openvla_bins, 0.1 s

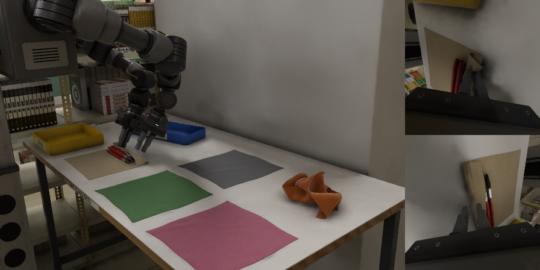R -234 49 1519, -47 88 3, -69 -35 -63, 19. L -327 40 1615, -34 93 -15, 69 35 63, 8. Base. Camera 514, -4 -96 -29

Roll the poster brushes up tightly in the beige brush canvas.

128 128 128 128 128 128 45 128 128 128 128 128 128 13 128 128 128
